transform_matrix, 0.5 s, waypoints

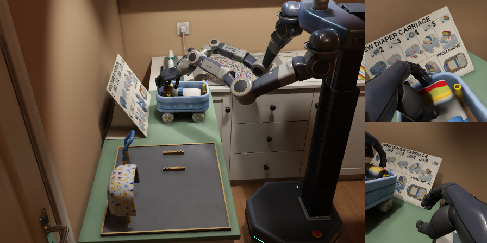R 583 -393 126, 40 50 -77, 86 7 50, 30, tips 15 24 124, 24 69 125, 7 69 125, -10 40 66, -22 39 60. L 672 -151 168, 16 -30 -94, -98 4 -18, 62, tips 15 -8 125, 24 -85 125, 6 -85 126, -10 -40 66, -21 -39 60. Base. Camera 603 1476 973, 0 -85 -53, -100 2 -3
right matrix: -0.302 0.864 0.403 0.583 0.863 0.068 0.501 -0.393 0.405 0.499 -0.766 0.126; gripper: 0.030; thumb: 0.015 0.024 0.124; index: 0.024 0.069 0.125; middle: 0.007 0.069 0.125; ring: -0.010 0.040 0.066; little: -0.022 0.039 0.060
left matrix: -0.090 -0.983 0.162 0.672 -0.952 0.037 -0.305 -0.151 0.294 -0.182 -0.939 0.168; gripper: 0.062; thumb: 0.015 -0.008 0.125; index: 0.024 -0.085 0.125; middle: 0.006 -0.085 0.126; ring: -0.010 -0.040 0.066; little: -0.021 -0.039 0.060
base: 0.000 0.000 0.000

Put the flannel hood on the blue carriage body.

right matrix: -0.303 0.864 0.403 0.582 0.863 0.069 0.500 -0.393 0.405 0.499 -0.766 0.127; thumb: 0.015 0.024 0.125; index: 0.023 0.069 0.126; ring: -0.010 0.040 0.065; little: -0.022 0.040 0.060
left matrix: -0.123 -0.929 0.348 0.659 -0.962 0.025 -0.272 -0.106 0.244 -0.369 -0.897 0.230; gripper: 0.060; thumb: 0.015 -0.009 0.125; middle: 0.006 -0.084 0.125; ring: -0.010 -0.040 0.065
